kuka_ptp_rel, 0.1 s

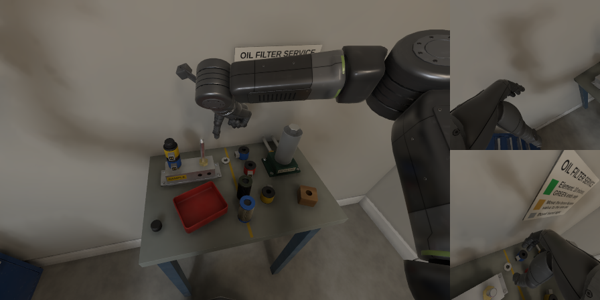R joints 119 25 -107 99 72 -92 127, 560 -120 967, 15 11 -98, 63 -77 1, 58, tips 15 10 124, 23 83 126, 6 83 125, -10 40 66, -21 39 59. L joints 120 63 -64 94 85 -104 29, 468 369 1188, 0 0 -100, -100 0 0, 96, tips 15 12 123, 21 -106 124, 4 -106 125, -13 -107 122, -28 -104 102. Torso joints 217. Base. Head -12 38. Camera 135 -17 1307, 69 -17 -70, -21 -98 3

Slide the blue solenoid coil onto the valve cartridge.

R: PTP_REL {A1 -0.59, A2 0.53, A3 -0.81, A4 -1.06, A5 -0.30, A6 0.62, A7 -3.92}
R: GRIP(55.6)
R: SET_thumb({thumb_x 0.0, thumb_y 2.7, thumb_z -0.5})
R: SET_index({index_x 0.0, index_y -1.7, index_z -0.5})
R: SET_middle({middle_x 0.0, middle_y -1.6, middle_z -0.5})
